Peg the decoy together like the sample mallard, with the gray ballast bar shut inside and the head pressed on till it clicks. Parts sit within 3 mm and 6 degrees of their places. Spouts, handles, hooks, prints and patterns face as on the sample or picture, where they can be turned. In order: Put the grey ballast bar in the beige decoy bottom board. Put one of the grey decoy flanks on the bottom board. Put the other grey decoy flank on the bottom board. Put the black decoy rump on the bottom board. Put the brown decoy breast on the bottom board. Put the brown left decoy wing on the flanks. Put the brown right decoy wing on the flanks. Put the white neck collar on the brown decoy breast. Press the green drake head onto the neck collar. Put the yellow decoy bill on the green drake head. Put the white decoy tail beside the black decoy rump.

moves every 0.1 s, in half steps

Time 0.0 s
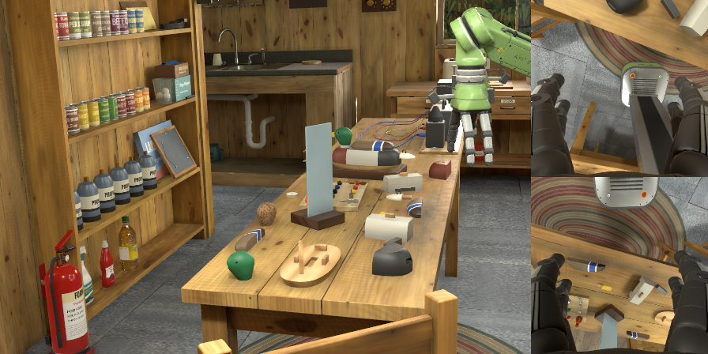C513 R624580703500600500502500400126t518426647i518574647m482574647r482426647e686539743 L601580625500600500498500600126t518574647i518426647m482426647r482574647e673539639

R502500501 L502498501
R502504501 L502504501
R502518501e500518500 L502518501e500520500
R503536499e500536500 L502536501e500536500
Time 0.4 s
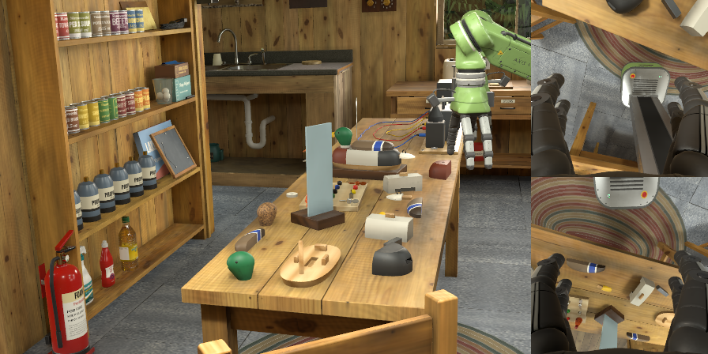C513 R624583703500600500502500400126t518426647i518574647m482574647r482426647e686541743 L601583625500600500498500600126t518574647i518426647m482426647r482574647e673540639

R503548499e500548500 L503550499e502548501
R500550500e500550500 L503552499e502550501
R502548501e500548500 L502548501e500548500
R502538501e500542500 L502536501e500540500
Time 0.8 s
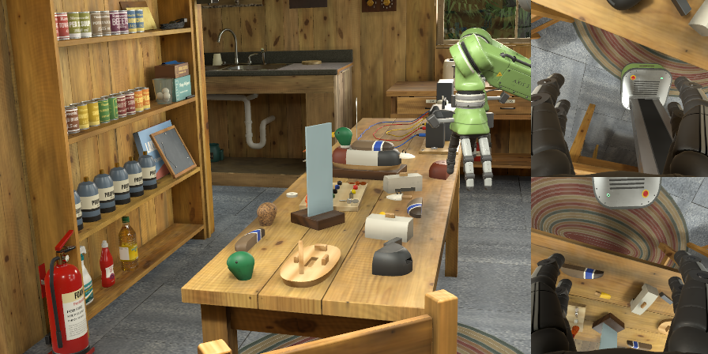C513 R624594703500600500502500400126t518426647i518574647m482574647r482426647e686551743 L601593625500600500498500600126t518574647i518426647m482426647r482574647e673551639

R503522499e497528501 L502520501e497528501
R503506499 Le500512500
hold
L503498499
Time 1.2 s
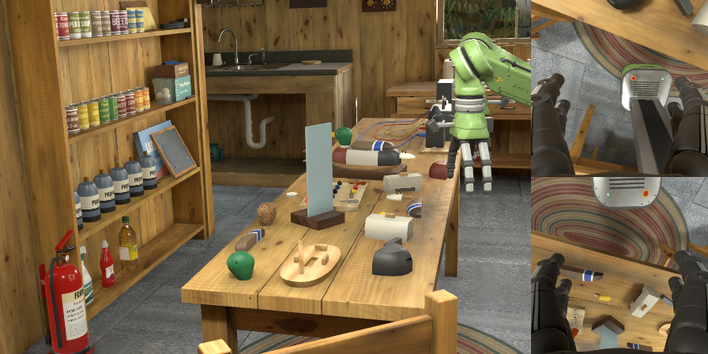C513 R624595703500600500502500400126t518426647i518574647m482574647r482426647e686555743 L601595625500600500498500600126t518574647i518426647m482426647r482574647e673554639

R502500501
hold
R495500497 L494500498
R485500490e482508488 L482500498
R467498478e463508475 L461500493
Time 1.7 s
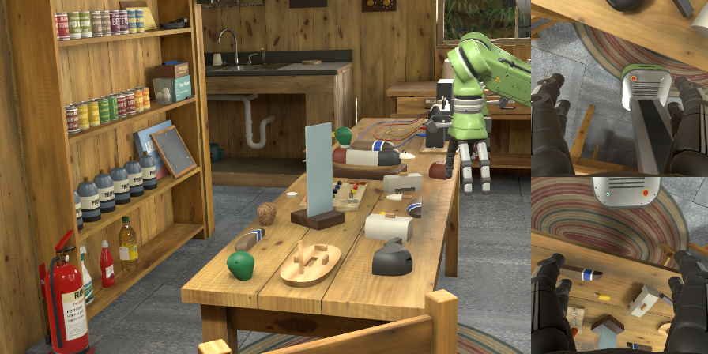C513 R623595702500600500502500400126t518426647i518574647m482574647r482426647e684555742 L599595625500600500498500600126t518574647i518426647m482426647r482574647e671554639

R449500465e446506466 L438498488t500499500i500501500m500501500r500499500
R445500475500504500500t500501501i500498501m500498501r500502501 L432500493500494500500t500494500i500506500m500506500r500494500e437488489
R455500496500510500500t500514504i500479505m500479505r500521505 L441504509499488502500t500488500i500512500m500512500r500488500e452486496
R472504534499520502500t500503500i500498500m500498500r500502500e487498494 L452510540499472502500t500489500i500512500m500512500r500488500e464494507
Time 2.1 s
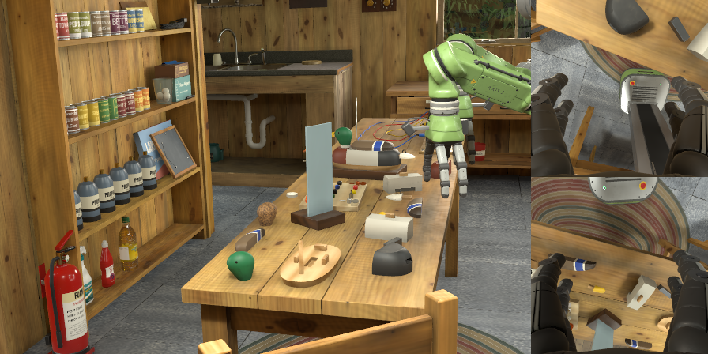C513 R612595698501600501499501400124t518429648i518569648m482569648r482431648e675555736 L586596624501600500494500600119t518568647i518432647m482432647r482568647e659552637

R484510574499532502500t500512503i500482504m500482504r500518504 L456518572501454503500t500491500i500511500m500511500r500489500
R487516605499542502500t500528502i500458500m500458500r500542500 L452530596501440503500t500494500i500511500m500511500r500489500
R485524620499548502500t500502500i500496500m500496500r500504500 L446542606501432503500t500495500i500511500m500511500r500489500
R482532623502550501500t500486496i500519495m500519495r500481495 L444556605499432502500t500495500i500511500m500511500r500489500
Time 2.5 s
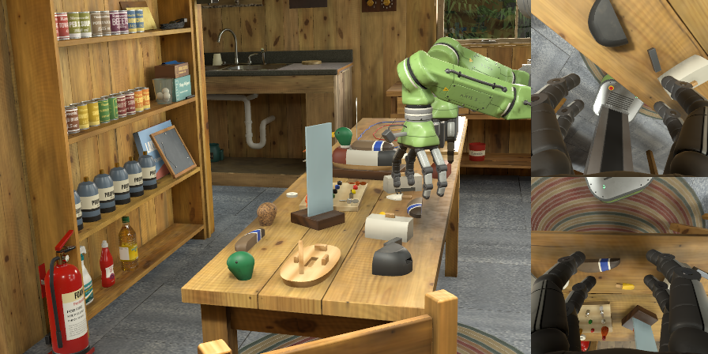C513 R608599717500600499471499404071t518451651i518539652m482539652r482461652e678558739 L575602641501600500455500589095t518557647i518447647m482447647r482553647e650556641

R481538622502552501500 L446564594501436503500t500493500i500511500m500511500r500489500
R482544620503552499500 L461568573501450503500t500492500i500511500m500511500r500489500
R482546620503550499500r500493498 L477568545501468503500t500491500i500512500m500512500r500488500
R483546621502550501500 L492564523501484503500t500491500i500512500m500512500r500488500
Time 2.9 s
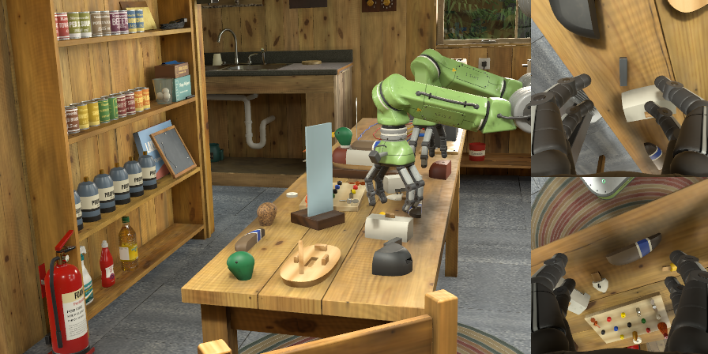C513 R604607739501600499442500419123t518430647i518569647m482569647r482431647e678564740 L567614656501600499428501569076t518549647i518458647m482458647r482542647e642562647

R483546621503552502500 L502556508t500491500i500512500m500512500r500488500
R483544621504552501500 L504544501t500492500i500512500m500512500r500488500
R481538622503550499500 L503530499t500490500i500505500m500505500r500494500
R481530622502550501500 L501518498502500501500t500488500i500505500m500505500r500495500
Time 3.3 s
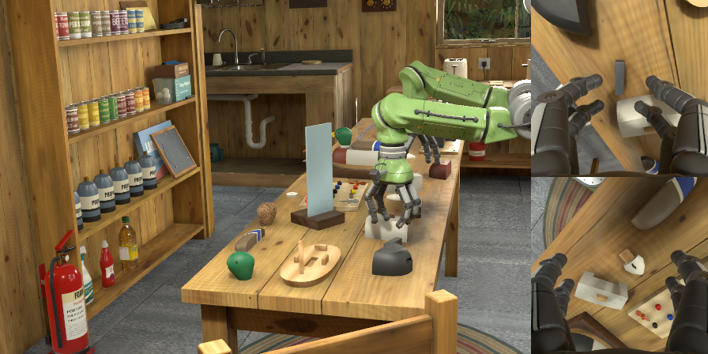C513 R601616765500600499416500446125t518429647i518570647m482570647r482430647e671569744 L566625658500600499425501566051t518539647i518472647m482472647r482528647e642565647

R480524619502550501500 L501510498t500488500
R485518605504544501500 L503504499t500489497i500519494m500519494r500482494
R489510581504534501500 Lt500498500i500501500m500501500r500499500
R494502552502522501500 Lt500499500
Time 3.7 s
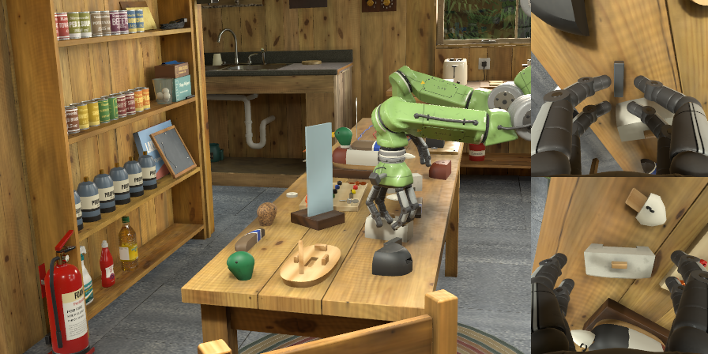C513 R596622790501600500402500479125t518429647i518570647m482570647r482430647e662570751 L566627658500600500425500566025t518524645i518483644m482483644r482517644e643566647

R498498525502512501500 Lt500501501
R498498506
hold
hold
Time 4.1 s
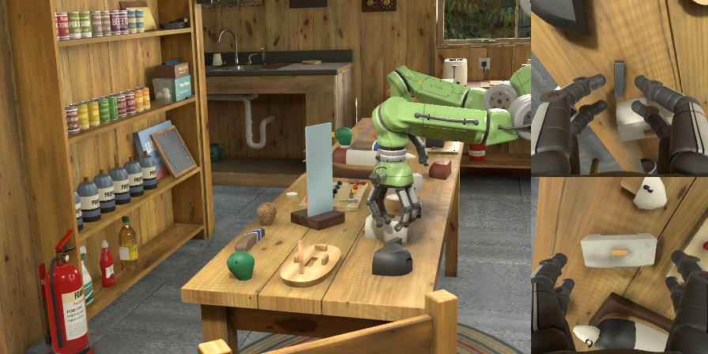C513 R596622794500600500401500484125t518429647i518570647m482570647r482430647e661570753 L566627658500600500425500566034t518525646i518475647m482476647r482524647e643566647

hold
R503498499
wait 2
R504496498 L504498498
hold
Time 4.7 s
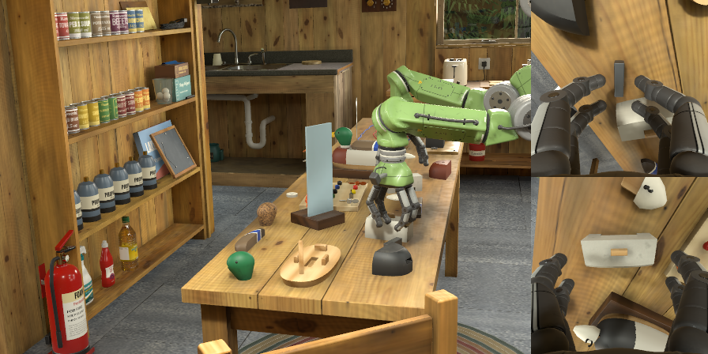C513 R596622794500600500401500484125t518429647i518570647m482570647r482430647e661570753 L566627658500600500425500566034t518525646i518475647m482475647r482524647e643566647

hold
hold
L501502498
L502510497500498500500
L504524498
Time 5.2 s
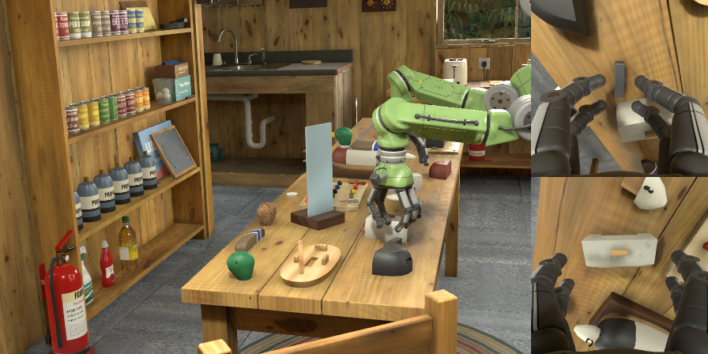C513 R596621793500600500401500484125t518429647i518570647m482570647r482430647e661570753 L566628658500600500425500566034t518525646i518475647m482475647r482524647e643566647

L503536499
L503542499
L501538498
L501524498
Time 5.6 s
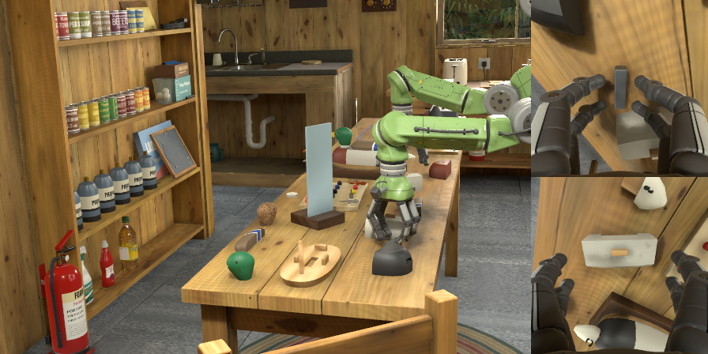C513 R596621793500600500401500484125t518429647i518570647m482570647r482430647e661570753 L566636658500600500424500565034t518525646i518475647m482475647r482524647e642568647

L503510499
L503502499
hold
hold
Lt500498500i500503500m500503500r500497500
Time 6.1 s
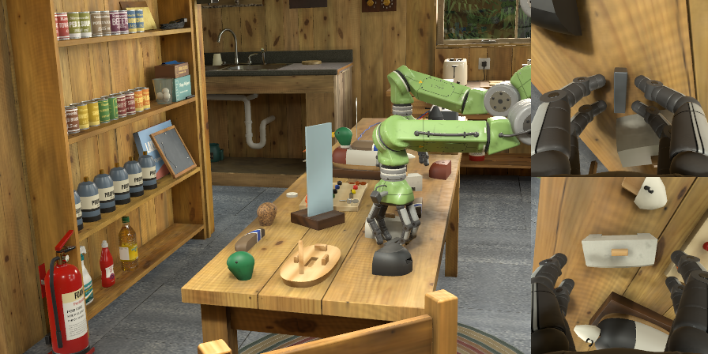C513 R596621793500600500401500484125t518429647i518570647m482570647r482430647e661570753 L566638658500600500424500565034t518525646i518475647m482475647r482524647e643568647

Lt500495500i500506500m500506500r500494500
hold
Lt500495500i500506500m500506500r500494500
Lt500495500i500506500m500506500r500494500
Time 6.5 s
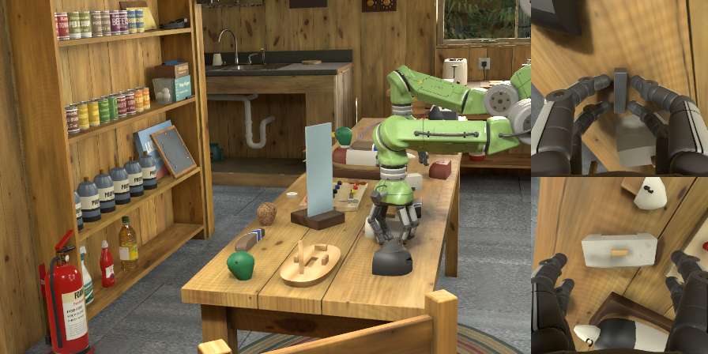C513 R596621793500600500401500484125t518429647i518570647m482570647r482430647e661570753 L566638658500600500424500565021t518519646i518482647m482482647r482518647e643568647

Lt500495500i500506500m500506500r500494500
Lt500495500i500506500m500506500r500494500
Lt500495500i500506499m500506499r500499499
Lt500493497i500511495m500512495r500488495
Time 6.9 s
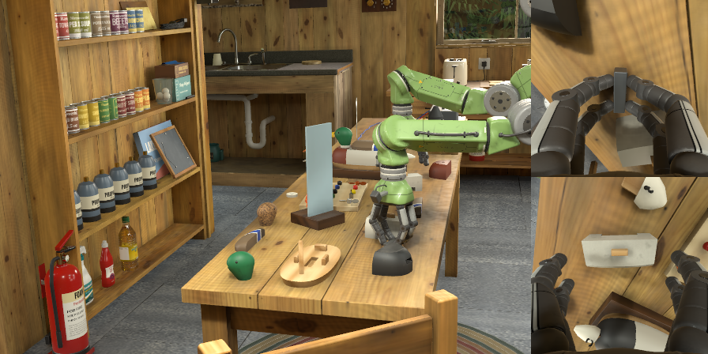C513 R596621793500600500401500484125t518429647i518570647m482570647r482430647e661570753 L566638658500600500424500565013t518515647i518486647m482486647r482515647e643568647

Lt500478489i500533481m500533481r500466481
Lt500466477i500547462m500547462r500451462
Lt500462473i500550456m500550456r500448455
Lt500463474r500449456
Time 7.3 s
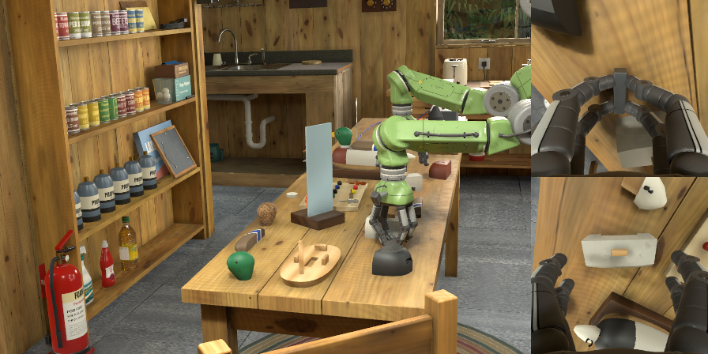C513 R596621793500600500401500484125t518429647i518570647m482570647r482430647e661570753 L566638658500600500424500565009t518512645i518488646m482488646r482512646e643568647

Lt500464475i500550457
Lr500450457
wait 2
L501494498
L501488498
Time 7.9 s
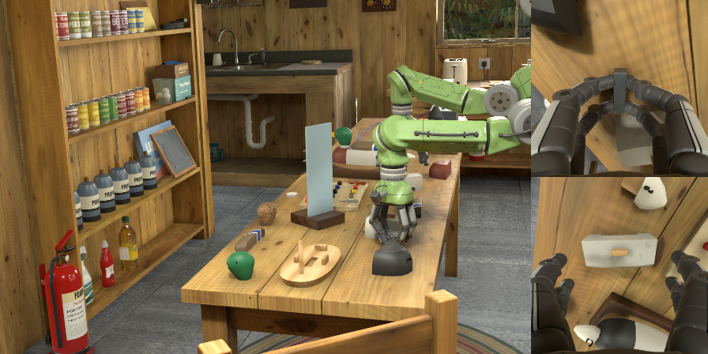C513 R596621793500600500401500484125t518429647i518570647m482570647r482430647e661570753 L566637658500600500424500565009t518512645i518488646m482488646r482512646e643568647

L503476499
L503464499
L503444499
L501432498
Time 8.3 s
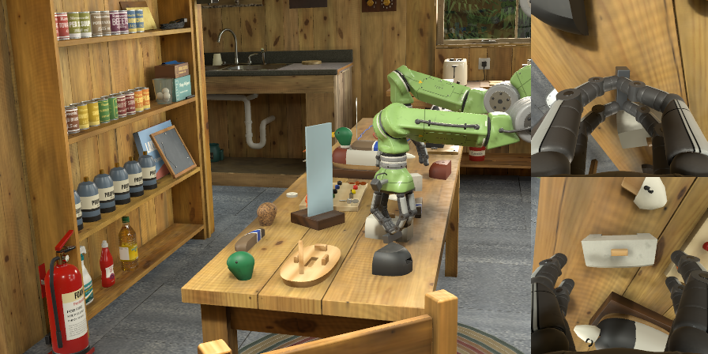C513 R596621793500600500401500484125t518429647i518570647m482570647r482430647e661570753 L566629658500600500424500565000t518502640i518494644m482494644r482513647e643567647

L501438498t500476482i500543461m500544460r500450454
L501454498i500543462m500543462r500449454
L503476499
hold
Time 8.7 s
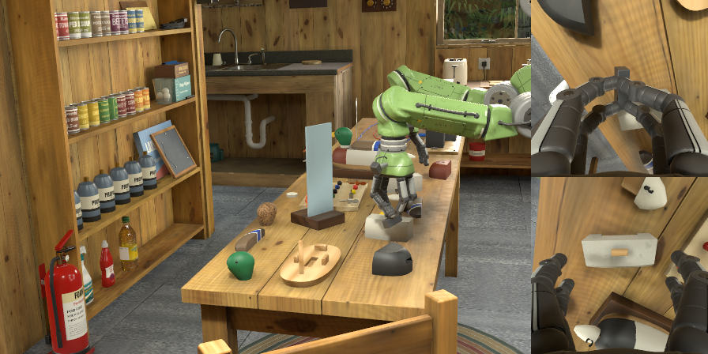C513 R596621793500600500401500484125t518429647i518570647m482570647r482430647e661570753 L566621658500600500424500565000t518502640i518494644m482494643r482513647e643564647

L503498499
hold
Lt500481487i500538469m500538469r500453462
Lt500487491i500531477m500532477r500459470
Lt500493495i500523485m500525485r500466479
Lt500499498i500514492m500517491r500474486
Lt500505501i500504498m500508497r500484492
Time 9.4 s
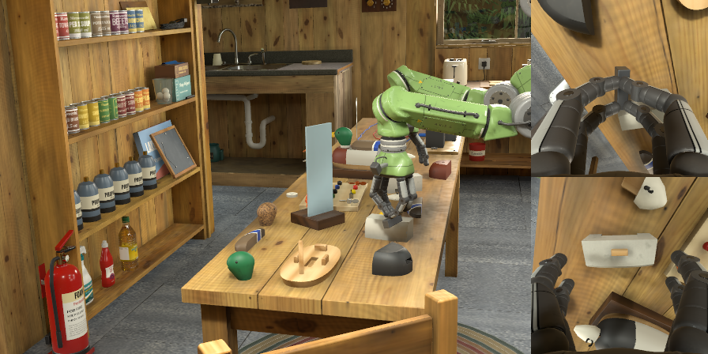C513 R596621793500600500401500484125t518429647i518570647m482570647r482430647e661570753 L566621658500600500424500565000t518506641i518495643m482494644r482513647e643564647

Lt500510503i500494502m500498501r500494497
Lt500510503i500493502m500497501r500495497
Lt500506503i500494502m500499500
Lt500486494i500520489m500522488r500477487
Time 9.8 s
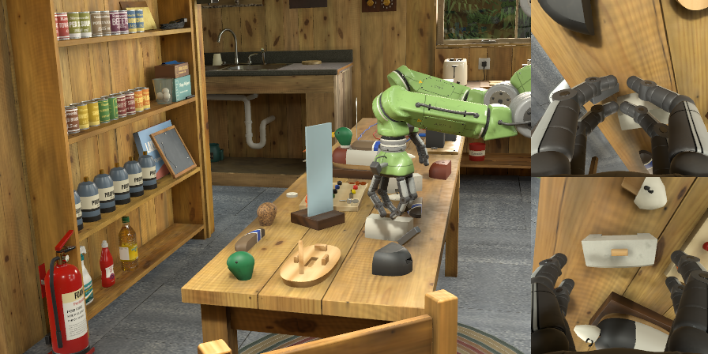C513 R596621793500600500401500484125t518429647i518570647m482570647r482430647e661570753 L566621658500600500424500565010t518515644i518490645m482492645r482508644e643564647

Lt500470483i500539471m500539471r500461471
Lt500504503i500497503m500499503r500502503
Lt500507504i500492506
hold
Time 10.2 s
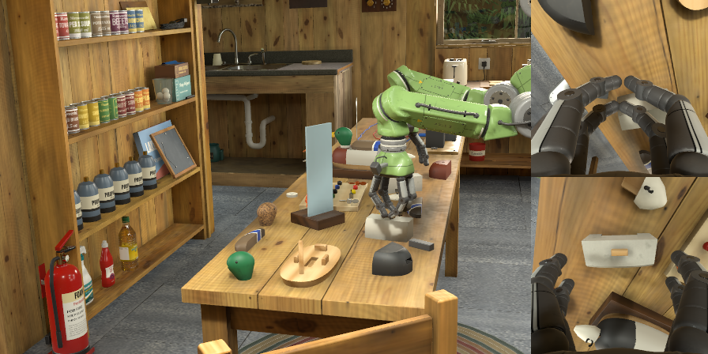C513 R596621793500600500401500484125t518429647i518570647m482570647r482430647e661570753 L566621658500600500424500565005t518514645i518493645m482493646r482508646e643564647

Lt500501502i500498503m500502501r500498501
R504502498 Lt500499501i500502501
R502510497 Lt500498501i500504500r500497500
R501512498e500498500 Lt500496500
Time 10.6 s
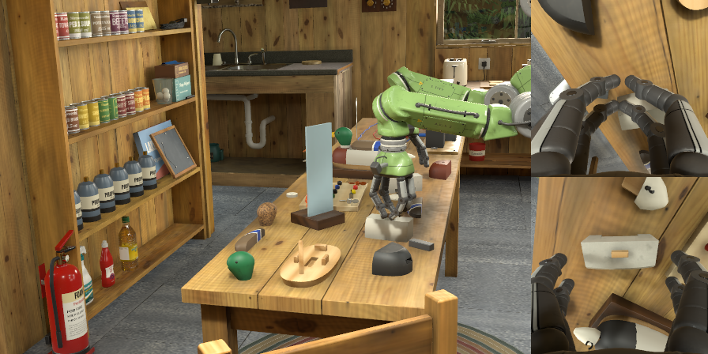C513 R596623793500600500401500484125t518429647i518570647m482570647r482430647e661570753 L566621658500600500424500565003t518513647i518494647m482493648r482507647e643564647

Re500496500 Lt500496500
Lt500495500m500503499
Lt500496500i500501500r500497499
Lt500504500i500492500m500493499r500506500
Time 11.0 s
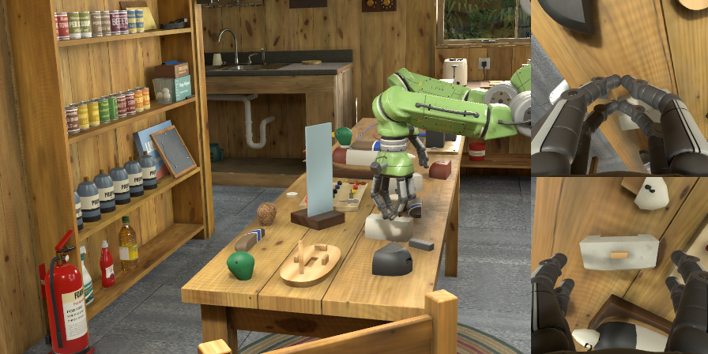C513 R596623793500600500401500484125t518429647i518570647m482570647r482430647e661570753 L566621658500600500424500565000t518508647i518494647m482493648r482507647e643564647

Lt500510500i500487500m500488499r500512500
Lt500516499i500482499m500483499r500517499
Lt500517500i500481500m500481500r500519500
Lt500518500i500480500m500481500r500519500
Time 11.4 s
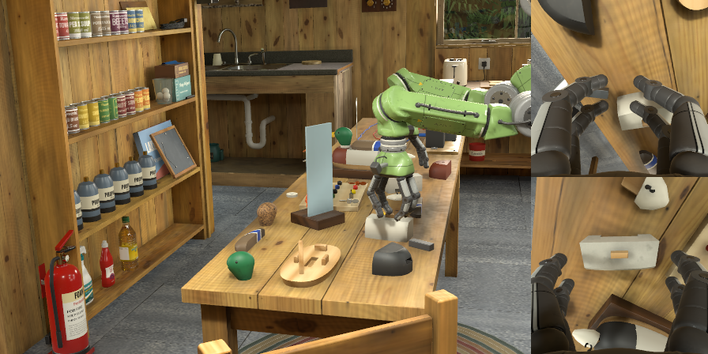C513 R596623793500600500401500484125t518429647i518570647m482570647r482430647e661570753 L566621658500600500424500565030t518524646i518478647m482478647r482522647e643564647

Lt500518500i500481500m500481500r500519500
Li500486500m500486500r500514500
hold
hold
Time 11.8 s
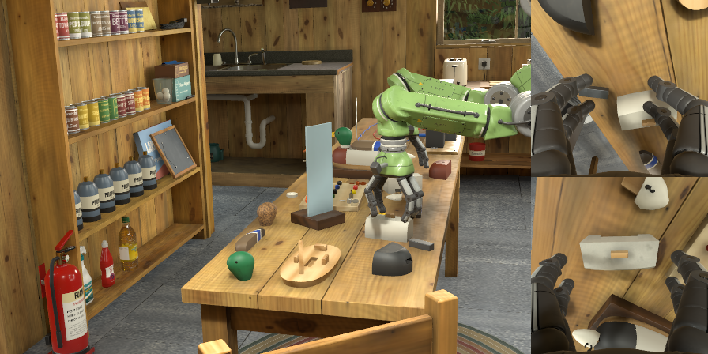C513 R596623793500600500401500484125t518429647i518570647m482570647r482430647e661570753 L566621658500600500424500565066t518541646i518459647m482459647r482541647e643564647

hold
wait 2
L507500497
L511502495500502500500
L520504492500506500500
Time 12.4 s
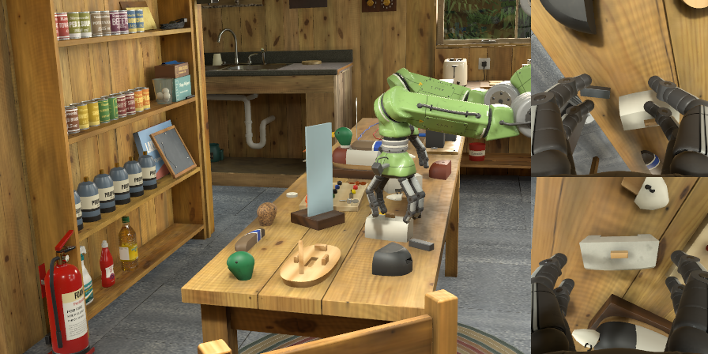C513 R596623793500600500401500484125t518429647i518570647m482570647r482430647e661570753 L568621657500600500425500566067t518542646i518459647m482459647r482541647e644564647

L531508490500508500500
L539512485500510500500
L542512485500510500500
L539512485500510500500
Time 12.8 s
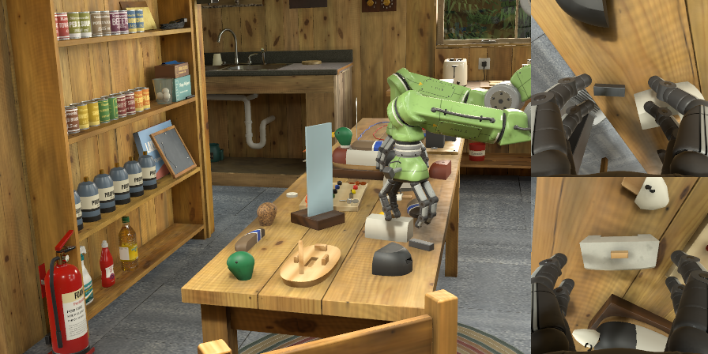C513 R596623793500600500401500484125t518429647i518570647m482570647r482430647e661570753 L575624655500600500430500571067t518542646i518459647m482459647r482541647e651567646

L531510490500508500500
L522508493
L512504496500502500500
hold
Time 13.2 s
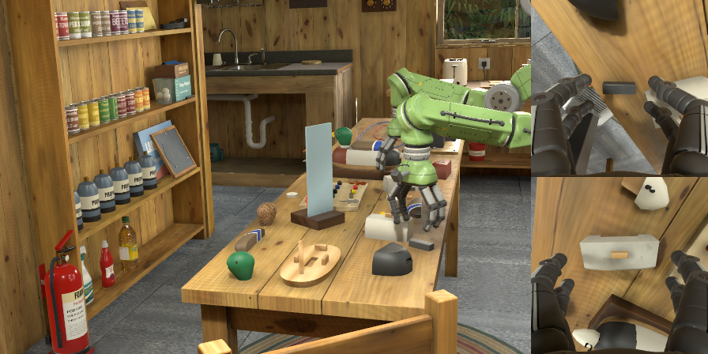C513 R596623793500600500401500484125t518429647i518570647m482570647r482430647e661570753 L579625654500600500432500573067t518542646i518459647m482459647r482541647e655569645

hold
L501498498
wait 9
L503502499
L504508501
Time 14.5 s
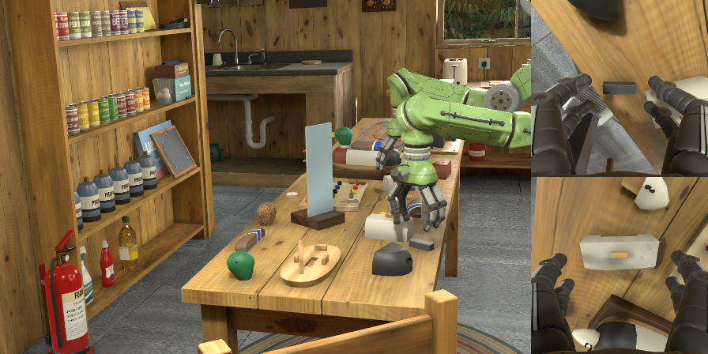C513 R596623793500600500401500484125t518429647i518570647m482570647r482430647e661570753 L579625653500600500432500573067t518542646i518459647m482459647r482541647e656569645

L504520501500498500500
L503534499
L504546498
L504550498
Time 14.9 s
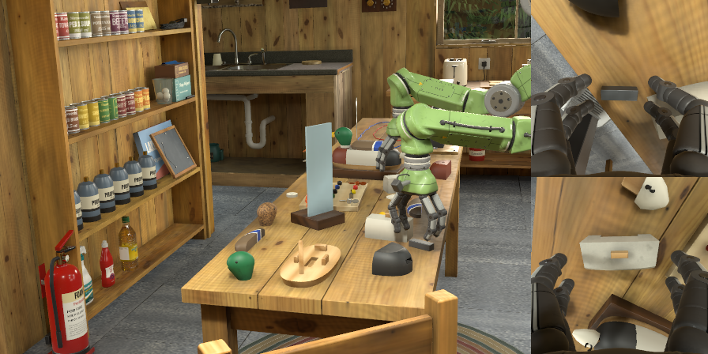C513 R596623793500600500401500484125t518429647i518570647m482570647r482430647e661570753 L579632654500600500432500573067t518542646i518459647m482459647r482541647e656571645

L501542498
L501530498
L503516499
hold
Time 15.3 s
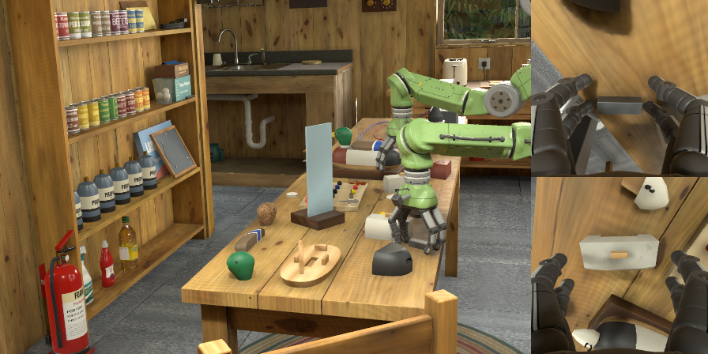C513 R596623793500600500401500484125t518429647i518570647m482570647r482430647e661570753 L579639654500600500432500573067t518542646i518459647m482459647r482541647e656572645

hold
hold
Lt500494500i500506500m500506500r500494500
Lt500489500i500510500m500510500r500490500
